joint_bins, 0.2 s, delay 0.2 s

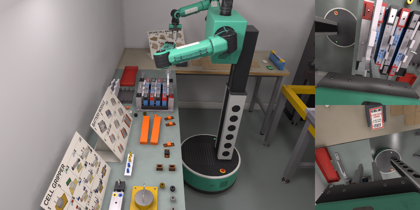R joints 53 103 -61 127 -88 80 116, 357 -506 350, -1 0 -100, -100 0 1, 26. L joints 78 14 -100 111 74 -83 10, 414 -41 226, 0 0 -100, 100 0 0, 13. Torso joints 866. Base. Camera 454 1685 1056, 2 -84 -55, -100 -3 1

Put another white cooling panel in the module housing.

128 128 128 128 128 128 128 60 127 129 127 128 126 130 128 0 128 128 128 128
